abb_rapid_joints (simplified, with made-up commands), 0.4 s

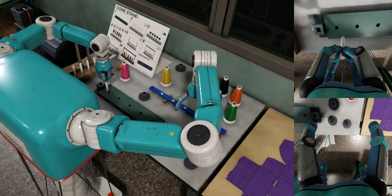R joints 80 95 -64 112 -72 96 -7, 379 -417 341, -1 0 -100, -72 -69 1, 126, tips 0 -73 123, 72 0 123, 0 72 123, -72 0 123. L joints 73 40 -71 107 -100 89 29, 410 114 158, 1 0 -100, 63 -77 0, 5, tips 0 8 122, 9 0 122, 0 -10 123, -10 0 122. Torso joints 502. Base. Camera -266 -723 1116, 53 44 -72, 63 -77 -1
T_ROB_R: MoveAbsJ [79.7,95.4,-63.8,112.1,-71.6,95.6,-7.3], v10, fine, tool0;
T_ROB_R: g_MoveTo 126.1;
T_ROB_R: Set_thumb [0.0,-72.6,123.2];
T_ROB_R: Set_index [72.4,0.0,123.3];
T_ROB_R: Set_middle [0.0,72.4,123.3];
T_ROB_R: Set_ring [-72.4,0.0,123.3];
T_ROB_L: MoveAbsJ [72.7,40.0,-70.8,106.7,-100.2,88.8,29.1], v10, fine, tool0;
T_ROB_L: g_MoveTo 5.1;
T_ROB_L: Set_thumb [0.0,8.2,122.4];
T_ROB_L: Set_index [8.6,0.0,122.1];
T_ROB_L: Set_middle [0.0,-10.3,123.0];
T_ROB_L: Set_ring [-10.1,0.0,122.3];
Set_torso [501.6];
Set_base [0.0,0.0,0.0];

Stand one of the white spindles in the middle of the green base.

T_ROB_R: MoveAbsJ [79.7,95.4,-63.8,112.1,-71.5,95.7,-7.2], v10, fine, tool0;
T_ROB_R: Set_index [72.3,0.0,123.3];
T_ROB_R: Set_middle [0.0,72.3,123.3];
T_ROB_R: Set_ring [-72.3,0.0,123.3];
T_ROB_L: MoveAbsJ [77.2,23.1,-72.2,90.4,-101.5,88.7,33.6], v300, fine, tool0;
T_ROB_L: g_MoveTo 0.0;
T_ROB_L: Set_thumb [0.0,-13.0,107.1];
T_ROB_L: Set_index [-18.4,0.0,101.1];
T_ROB_L: Set_middle [0.0,20.5,98.9];
T_ROB_L: Set_ring [18.6,0.0,99.6];
